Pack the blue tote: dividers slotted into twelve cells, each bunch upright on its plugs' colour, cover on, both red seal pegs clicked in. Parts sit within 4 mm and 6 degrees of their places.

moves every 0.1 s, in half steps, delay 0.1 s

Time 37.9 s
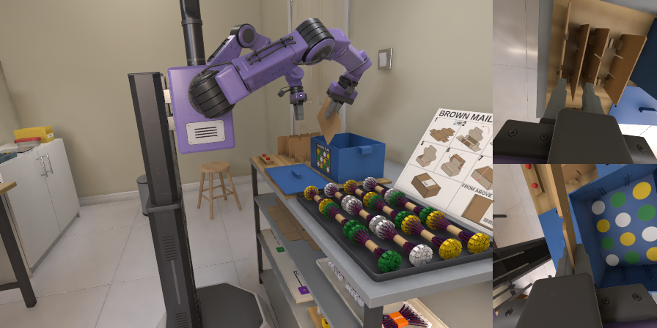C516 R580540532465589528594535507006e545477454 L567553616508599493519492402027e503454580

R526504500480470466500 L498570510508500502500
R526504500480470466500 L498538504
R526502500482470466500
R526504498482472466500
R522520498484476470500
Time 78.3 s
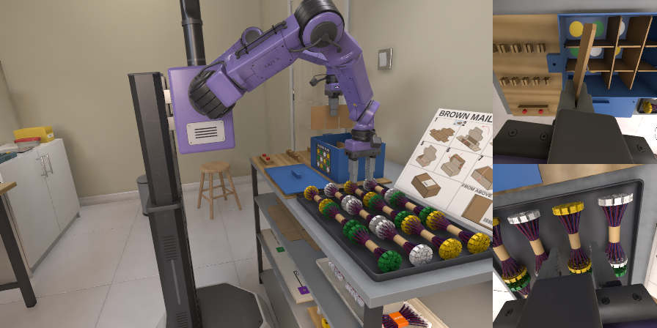C516 R587581466500600500598500520044e541471421 L590540556499600501500501400007e513462568

hold
L502506496
L500500500
hold
hold
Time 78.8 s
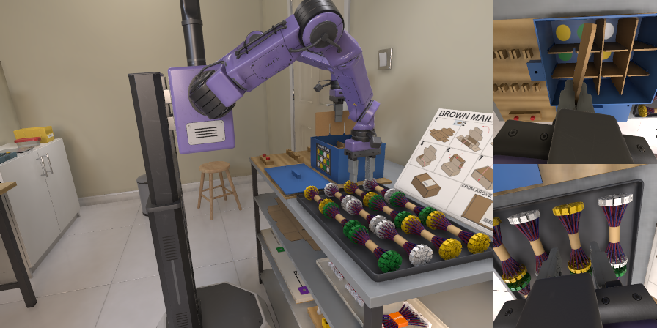C516 R587580466500600500598500520044e541471421 L593546548500600500497500400007e515465565

L502518502500496500500
L504536502502490500500
L504544502502480500500
L502538500502472500500
L500538500500470500500
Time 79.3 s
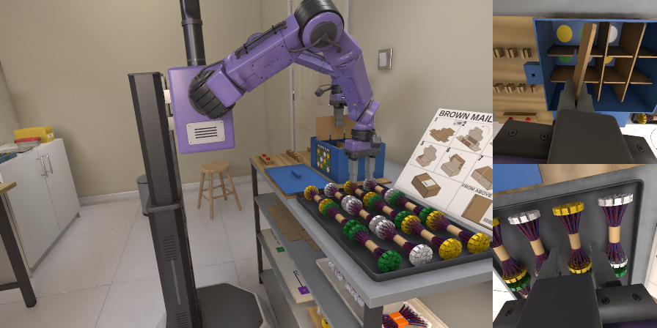C516 R587581466500600500598500520044e541471421 L594551548500600501504501400007e517468564

R500502500 L498544500500474500500
R500510500 L500562502500482498500
R500522500 L500574500
R500532500 L500574500
R500538500 L500564500500500500500
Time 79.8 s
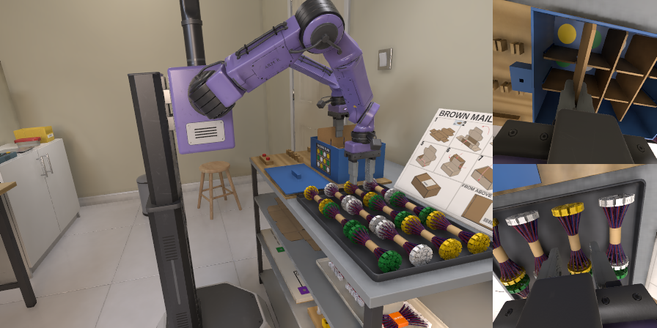C516 R587583466500600500598500520044e542472421 L594563548500600501519501402007e519472562

R500538500500502500500 L500564500e516536506
R498536500 L500570500
R498530500 L500566500
R500524500 L500552500
R500520500 L500532500
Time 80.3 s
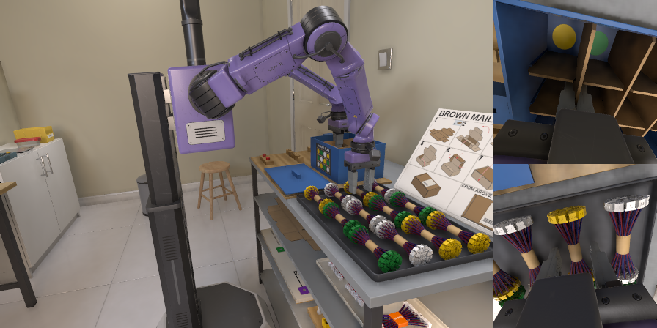C516 R587590466500600500598500519044e544476424 L594578548500600501519501402007e523480562

R500518500 L498516500
hold
R500506500
hold
R500500500500500500464 L500500500500500500516
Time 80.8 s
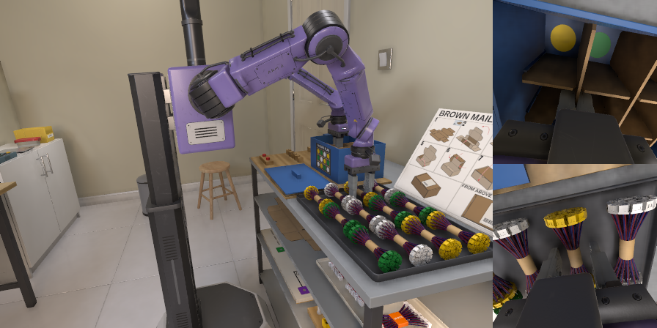C516 R587593466500600500598500519044e545478425 L594581548500600501519501402007e524482562

hold
hold
hold
R500494500 L500494500
R498464500 L500468500
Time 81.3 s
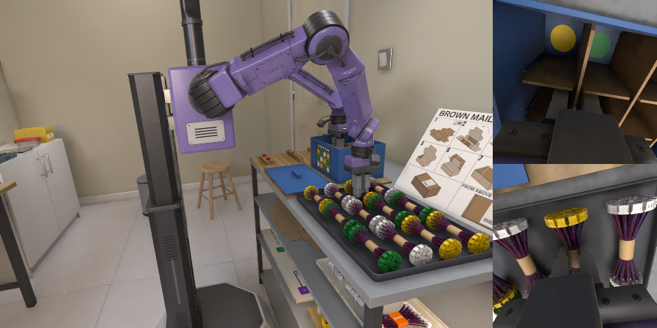C516 R587593466500600500598500519017e545478425 L594581548500600501519501402023e524482562

R498428502502500500500 L500434500
R496394506510500502500 L498400500
R492378510520500504500 L496380496498498500500
R488388516532500508500 L490378478492492500500
R488408520542500510500e459508404 L486388458484484502540
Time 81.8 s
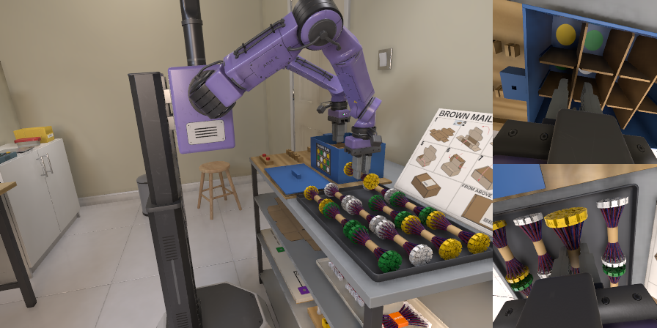C516 R586575467499600507598499519017e540470419 L594564548500600500520500402023e520474563

R488424524546498510500 L479412436478476502540
R488430524548498510500 L477434424472470504540
R488430526548500510500 L473448418470466504513
R486428526550500510500 L473452416470466504500
R486428524550500510500 L471452414470466502500
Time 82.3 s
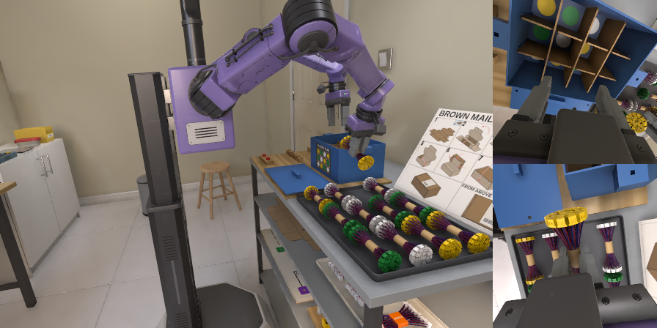C516 R584559472492592540598500519017e532474400 L589547534501598482539483409068e514463563

R486428522548500508500 L471454414468466502500
R488434520544500508500 L473452414468466502500
R490440518538500508500 L475452416468466502500
R494460512526500506500 L475452418468468502500
L475452418468468502500
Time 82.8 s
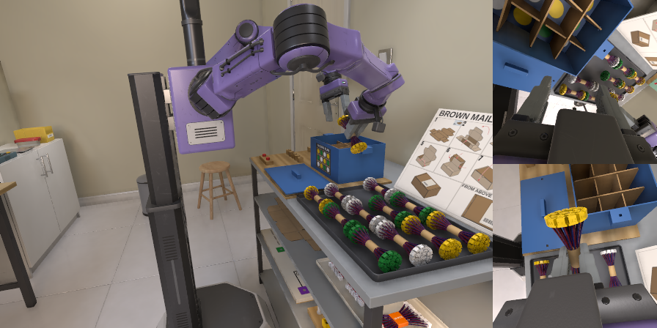C516 R581544477487573567598500519017e526482389 L583536515507592462560465428068e507455564

L475452418470468504500
L475452418470466504500
L475456418470468502500
L479462420472470502500
L487486426478478502500
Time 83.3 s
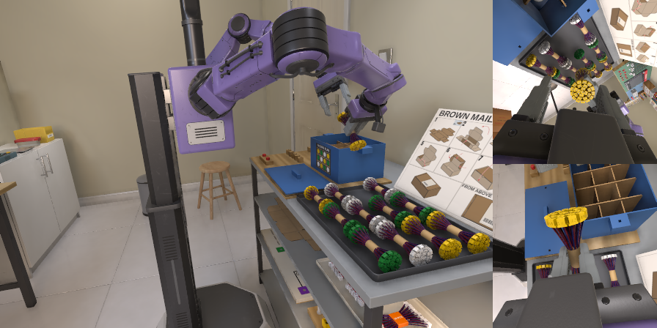C516 R581543477486571569598500519017e525483388 L578527497517582445575453454068e501449564

L495510436486486502500
L503532444
L506540452
L506530468
hold
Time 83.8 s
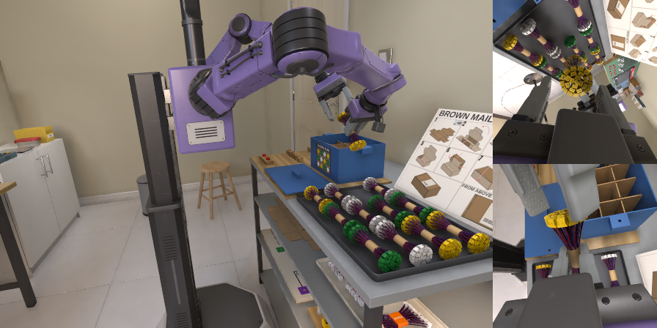C516 R581543477486571569598500519017e525483388 L578530484521577440579450464068e502450559

R498498502
L498500500500500498468
hold
L500500500
hold
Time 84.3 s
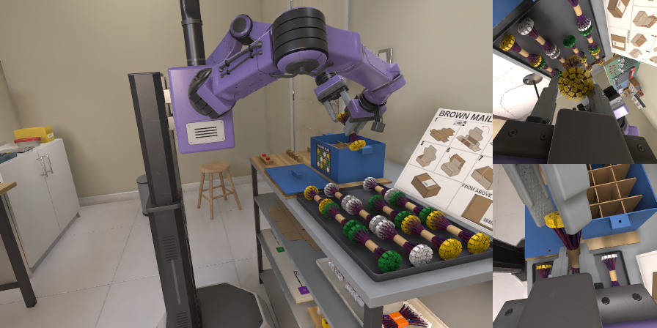C516 R581543477486571569598500519017e525483388 L578531483522577440579450464047e503451558

hold
hold
R500500500500500500527
hold
hold
hold
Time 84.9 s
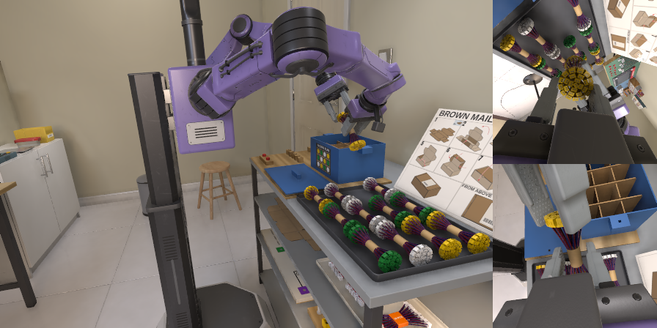C516 R581543477487571569598500519044e525483388 L578531483522577440579450464047e503451558

R500490488498500500500 L500498516
R502474464494500500500 L498500542502500502500
R498482452484500496500 L507500574512500502500
R488512458470500494500 L521500602524500504500
R478548470460500492500 L539500620534500506500
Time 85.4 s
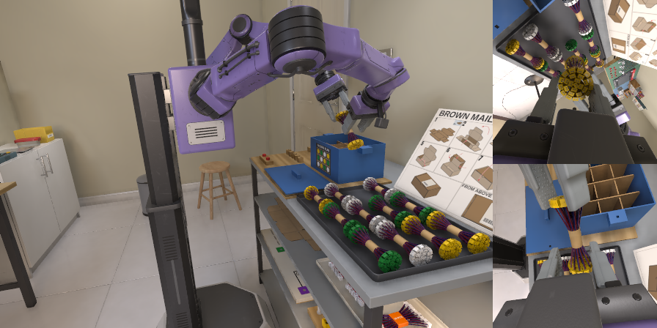C516 R581540472487573567598500519044e523482386 L578531489521578441579451463047e502450560

R474566478454500492500e504470516 L551502630540500508500
R474572482452500492500e510466526 L559504635544498508500
R474574482452500492500 L559502635546498508500
R472572482452500490500 L559500637546498508500
R472570482452500490500 L557498637546500508500
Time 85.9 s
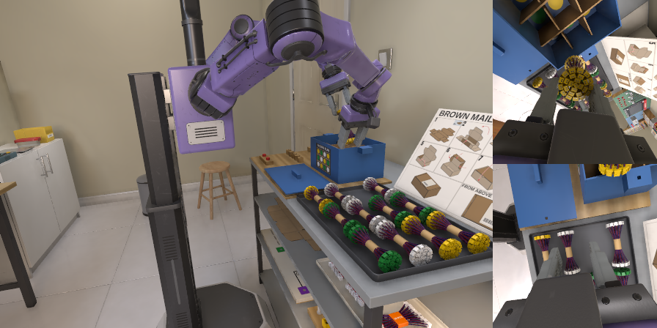C516 R576553467492591540598500519044e523476390 L588532516517592465581467452047e504452558

R472572482452500490500 L557498637546500508500
R472578482452500490500 L557498637546500508500
R476586484460500492500e543472584 L557498631544500508500
R484594490472500496500e549500570 L551498618540500508500
R492582494486500498500 L539498590532500504500
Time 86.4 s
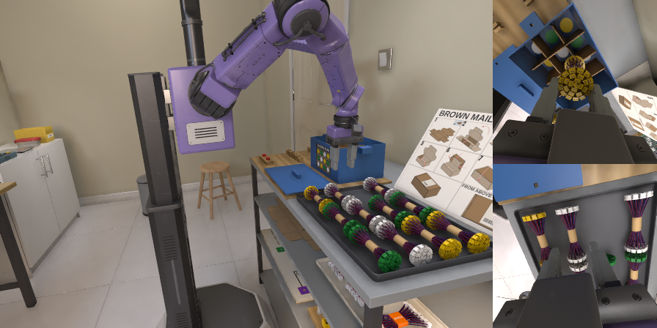C516 R570570463499600506598500519044e530466405 L600531545510599497583490445047e513462556

R496552498 L524500552520500502500
hold
hold
hold
hold
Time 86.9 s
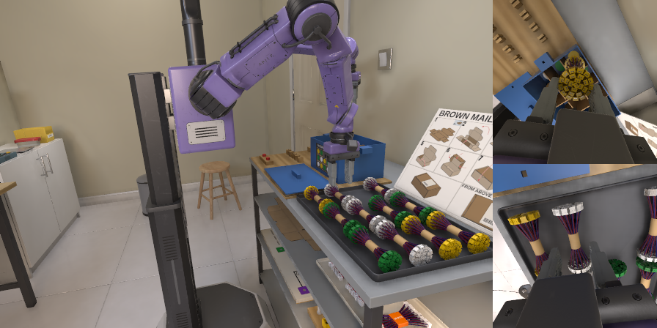C516 R569580462500600500598500519044e535468411 L606531556508599512583500444047e518469556

hold
hold
hold
L500500500
hold
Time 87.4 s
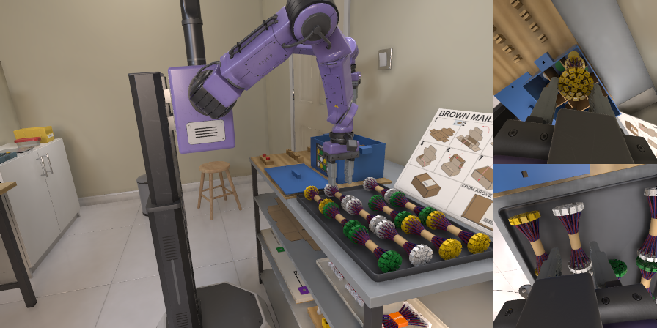C516 R569580463500600500598500519044e535468411 L606531556508599512583500444047e518469556

R500500500
hold
hold
hold
L500516500
L500532500
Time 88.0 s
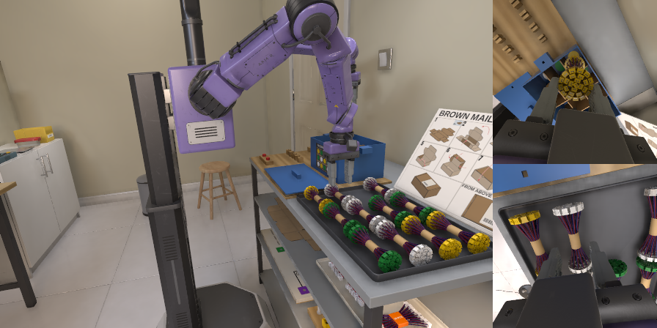C516 R569580463500600500598500519044e535468411 L606531556508599511583500444047e518470556

L500546500
L500550500
L500556500
R500502500 L498564500
R500510500 L498568500
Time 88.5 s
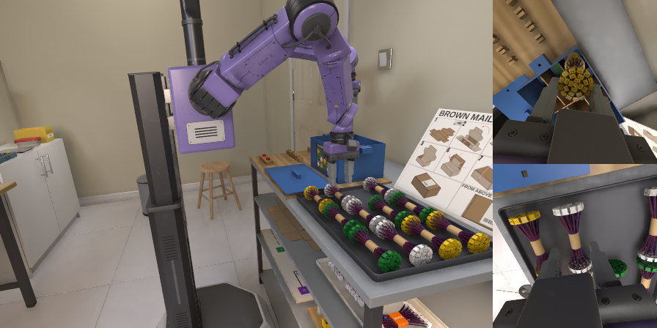C516 R569580463500600500598500519044e535468411 L606540556508599512583500444047e519472556

R500522500 L500568500
R500532498 L500568500
R500538498 L500564500
R500538500 L500564500
R500536500 L500562500
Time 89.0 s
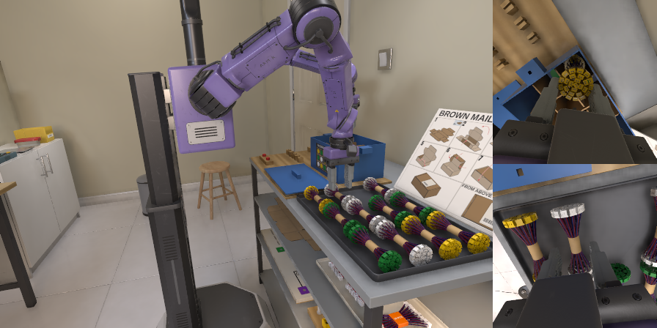C516 R569585462500600500598500519044e537470413 L606555556508599511583500444047e521477555

R500530500 L498556500
R500524500 L500544500
R500520500 L500528500
R500518500
hold
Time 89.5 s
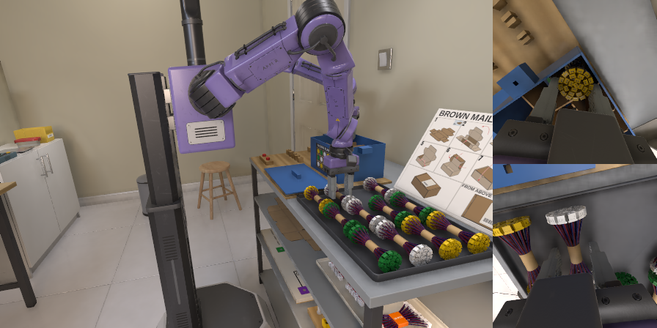C516 R569592462500600500598500519044e540473415 L606566556508599511583500444047e523482555

hold
hold
R500500500500500500464 L500500500500500500510
L500500500500500500506
hold
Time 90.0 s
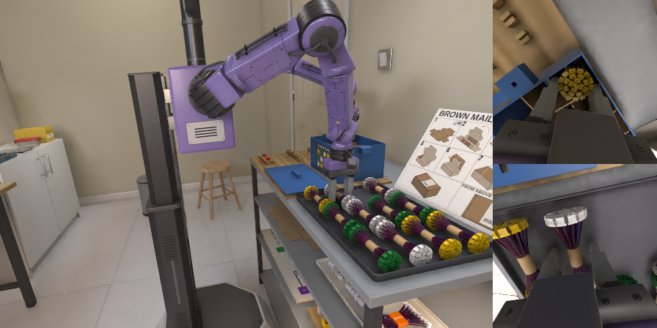C516 R569593462500600500598500519039e541474416 L606567556508599512583500444052e523482555

hold
R500494500 L500494500
R500464500e484484484 L498464498498500500500
R500428502e468468468 L494432488496500500500
R504394508510500502500 L480416460484500498500
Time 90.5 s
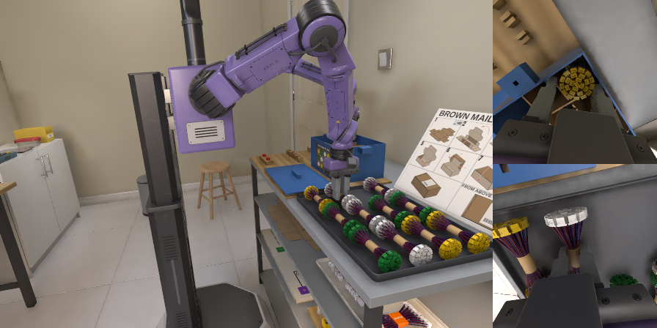C516 R569593462500600500598500519017e540473415 L606566556508599511583500444053e523481555

R508380514520500504500 L465418424470502498515
R514390522532500506500 L455428398458502496500
R520408528540498508500 L453436386452502496500e460428530
R524424532546500510500 L451442382450502498500
R528428534548500510500 L451442382450502498500
